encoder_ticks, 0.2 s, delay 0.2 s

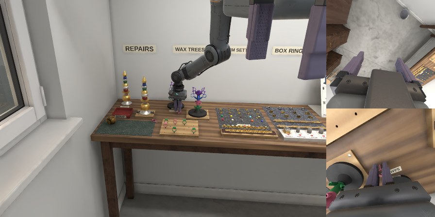R joints -11 9 73 59 -28 -62 77, 77 -623 20, 0 0 -100, 82 -57 0, 14. L joints 16 123 -14 133 -70 25 129, 292 448 562, 0 0 -100, 0 -100 0, 94. Torso joints 758. Base. Camera 514 715 628, -23 -89 -39, -97 25 -1
1928,2156,2875,2715,1730,1348,2927,14,2229,3444,1884,3564,1251,2333,3514,94,758,0,0,2048

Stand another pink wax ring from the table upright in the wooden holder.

1929,2159,2872,2709,1734,1352,2926,14,2229,3444,1884,3564,1250,2333,3514,94,758,0,0,2048
